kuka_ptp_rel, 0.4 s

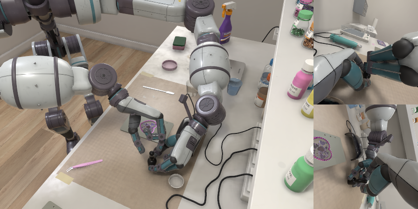R joints 130 13 -101 100 -142 51 -154, 786 243 88, 61 -10 -78, 28 96 9, 19, tips 21 31 153, 22 85 155, 9 54 93. L joints -60 120 77 85 151 -40 -17, 802 248 22, -29 -70 -65, -93 38 0, 12, tips 21 -35 153, 23 -78 155, 9 -56 79. Torso joints 276. Camera 1212 105 700, -67 25 -69, 35 94 0

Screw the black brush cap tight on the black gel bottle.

R: PTP_REL {A1 0.43, A2 -0.01, A3 2.84, A4 -5.31, A5 16.12, A6 -0.94, A7 -2.14}
R: GRIP(19.1)
L: GRIP(0.0)
